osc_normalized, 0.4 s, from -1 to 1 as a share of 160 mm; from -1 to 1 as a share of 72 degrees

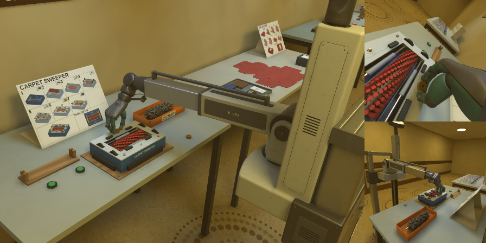R 781 143 84, 1 -1 -100, 1 100 -1, 30, tips 15 25 122, 23 70 123, 6 70 123, -9 32 78, -18 32 70. Base. Camera -285 1101 912, 52 -71 -48, -78 -62 8

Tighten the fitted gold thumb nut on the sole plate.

[0.001, 0.005, -0.002, 0.003, -0.002, 0.190, 0.56, 0.001, 0.009, -0.005, 0.000, -0.011, 0.001, 0.000, -0.018, 0.001, 0.000, 0.000, 0.000, 0.000, 0.000, 0.000, 0.000, 0.000, 0.000]
